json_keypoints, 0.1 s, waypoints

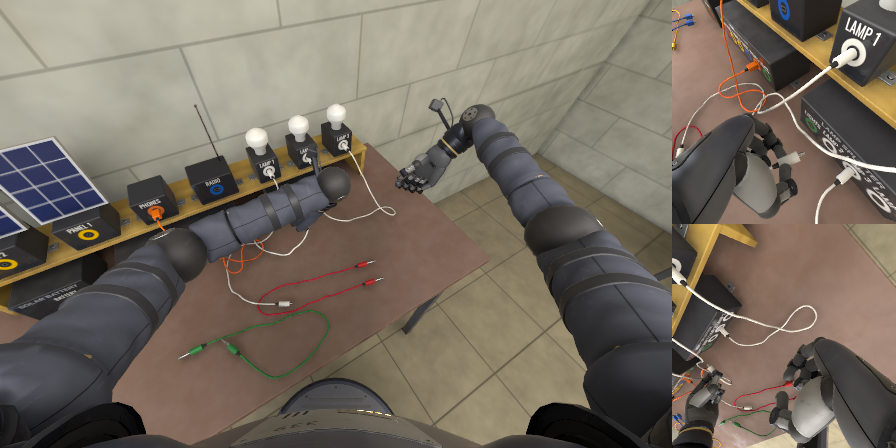R 613 -155 186, -48 84 -25, 33 -9 -94, 7, tips 17 31 106, 18 63 108, 7 44 74, -10 40 66, -21 39 60. L 589 81 89, 47 -14 -87, 24 -93 28, 1, tips 19 -35 106, 19 -56 107, 7 -45 63, -11 -44 55, -22 -42 51. Base. Head 0 53. Camera 125 0 654, 61 0 -80, 0 -100 0
{"right": {"points": [671.2, -255.7, 216.5, 608.9, -153.8, 198.9, 617.9, -156.4, 173.3], "thumb": [17.4, 30.9, 105.9], "index": [17.8, 62.5, 107.7], "middle": [6.7, 43.6, 73.8], "ring": [-9.8, 40.0, 66.0], "little": [-21.1, 38.8, 59.5]}, "left": {"points": [532.6, 97.4, 193.2, 591.7, 70.9, 91.7, 586.8, 90.1, 85.9], "thumb": [18.7, -34.9, 105.5], "index": [18.6, -56.4, 107.2], "middle": [6.5, -44.7, 62.8], "ring": [-10.6, -43.6, 55.3], "little": [-21.9, -42.0, 50.6]}, "base": [0.0, 0.0, 0.000], "head": [0.000, 0.920]}

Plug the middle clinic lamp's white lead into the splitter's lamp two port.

{"right": {"points": [671.0, -256.6, 217.0, 608.7, -154.5, 199.8, 617.6, -157.1, 174.1], "thumb": [17.5, 30.8, 105.9], "index": [17.7, 62.3, 107.6], "middle": [6.6, 43.6, 72.4], "ring": [-9.8, 40.9, 65.8], "little": [-20.7, 38.6, 59.8]}, "left": {"points": [541.4, 87.9, 154.7, 605.7, 67.3, 55.0, 598.3, 84.9, 48.6], "thumb": [20.7, -52.9, 94.5], "index": [21.6, -40.4, 96.2], "ring": [-10.8, -43.7, 54.9], "little": [-21.7, -41.9, 50.7]}, "base": [0.5, 0.0, 0.001], "head": [-0.005, 0.919]}
